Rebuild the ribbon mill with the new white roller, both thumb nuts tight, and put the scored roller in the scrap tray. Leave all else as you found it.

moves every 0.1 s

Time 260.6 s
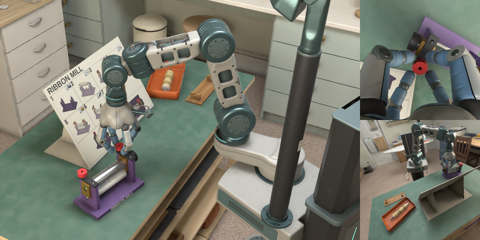C536 R462738544500600500423500437036t500473657i527500657m500527658r473500657e531654556

R500500500500441501500
R501500500500442500500
R501500500500442500500
R500499500500441500500
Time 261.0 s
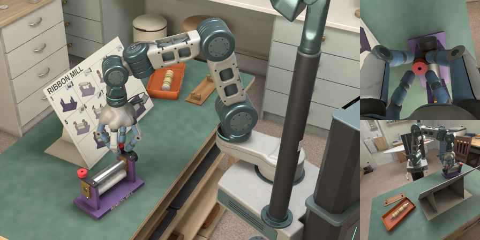C536 R462738544500600500498500400036t500473657i527500657m500528658r473500657e531654558

R500499500500441500500
R500500500500441501500
R500500500500441501500
R501500500501441500500
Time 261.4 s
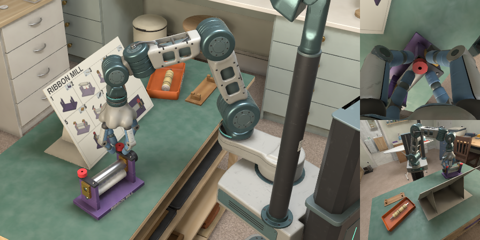C536 R462738544500600500575500434036t500473657i527500657m500528658r473500657e530655560

R500500500501442500500
R500500500500446500500
R500500500500465500500
hold
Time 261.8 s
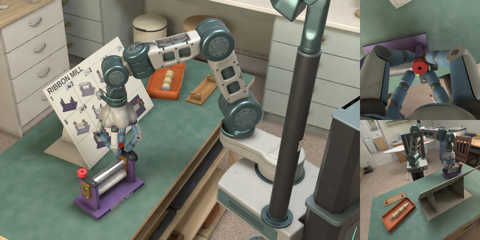C536 R462738544500600500600500492036t500473657i527500657m500528658r473500657e530656561

hold
hold
Rt500505500i495500500m500494499r505500500
R500500500500501500500t500510500i490500500r509500500
R500500500500502500500t500504501i496500501m500495500r506500501
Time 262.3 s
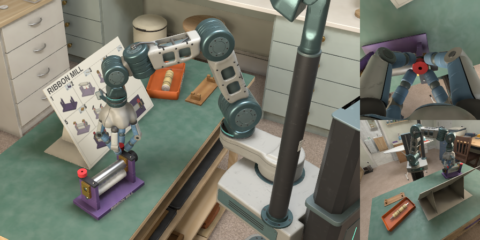C536 R462738544500600500600500491025t500479657i522500658m500523657r478500657e530656561

R500500500500504500500t500504500i495500500m500496500r504500500
R501500500500513500500t500499500i501500500m500496501r499500500
R501500500499526500500t500503499i495500498m500498499r504500499
R500500500499541500500t500507497i489500495m500492496r511500496
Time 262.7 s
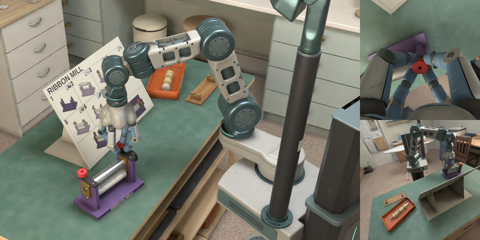C536 R462738544500600500593500464023t500479658i522500658m500521658r480500658e530656561

R500500500500553500500t500512494i482500491m500486492r517500492
R500500500500558500500t500513493i480500490m500483491r518500490
R501500500500559500500t500512494
R501499500500559500500r517500491
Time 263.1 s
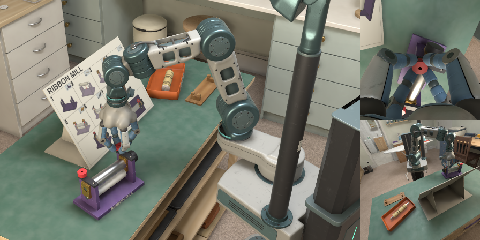C536 R462738544499600500535500406020t500480657i520500657m500520657r481500657e531655559

R501499500500559500500
R501499500500559500500i482500491
R501499500500559500500
R501499500499559500500
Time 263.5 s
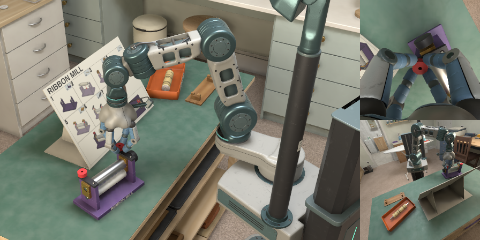C536 R462738544499600500451500413020t500480657i520500657m500520657r481500657e531654557

R501499500499559500500
R501499499500559499500
R500499499500559499500
R500499499500559500500
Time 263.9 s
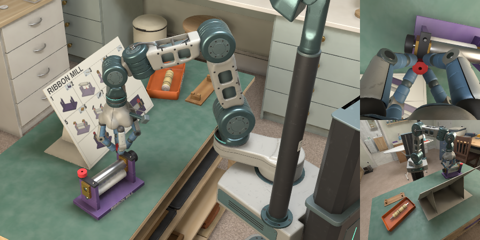C536 R462738544500600500402500482020t500480657i520500657m500520657r481500657e531653555

R501499499500559501500
R500499499500559501500
R500499499499559500500
R500499499499559500500
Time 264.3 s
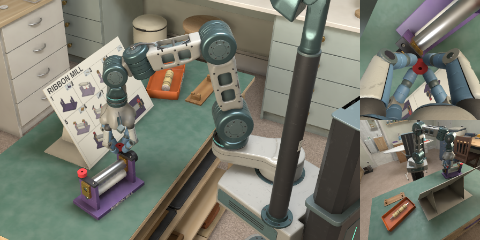C536 R462738544500600500423500564020t500480657i520500657m500520657r481500657e531653552

R500499499500559500500
R500499499500559500500
R500499500500559500500
R500499500500559501500
